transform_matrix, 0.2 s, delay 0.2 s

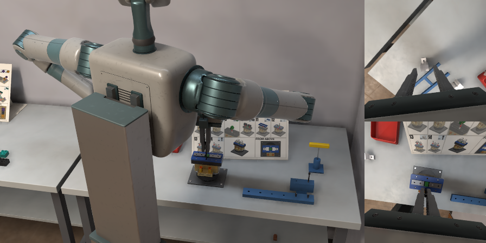R 364 8 1009, 2 1 -100, 40 -92 0, 7. L 231 437 913, 0 -1 -100, 98 -21 0, 52. Base. Camera -837 -801 2019, 68 52 -52, 59 -81 -4
right matrix: 0.916 0.400 0.018 0.364 0.400 -0.917 0.011 0.008 0.021 -0.003 -1.000 1.009; gripper: 0.007
left matrix: 0.208 0.978 -0.003 0.231 0.978 -0.208 -0.005 0.437 -0.006 -0.002 -1.000 0.913; gripper: 0.052
base: 0.000 0.000 0.000

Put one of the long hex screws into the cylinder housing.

right matrix: 0.916 0.400 0.020 0.362 0.400 -0.917 0.008 0.006 0.021 0.001 -1.000 1.009; gripper: 0.000
left matrix: 0.208 0.978 0.000 0.230 0.978 -0.208 -0.005 0.436 -0.005 0.001 -1.000 0.914
